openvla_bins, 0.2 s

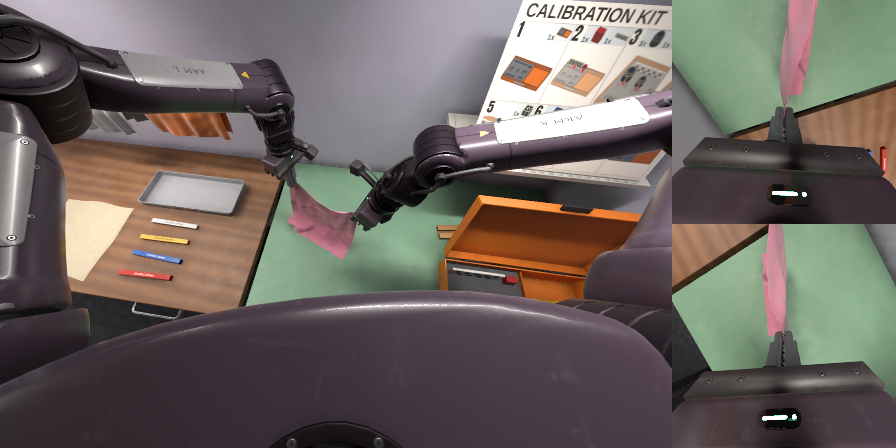R 53 -19 594, -36 25 90, 54 -73 42, 2. L -130 -122 654, 2 51 86, -54 73 -42, 2. Base. Head -6 62. Camera 712, 0 -47 -88

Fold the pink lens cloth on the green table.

130 127 132 128 128 128 0 130 127 132 128 128 128 1 128 128 128 128 128
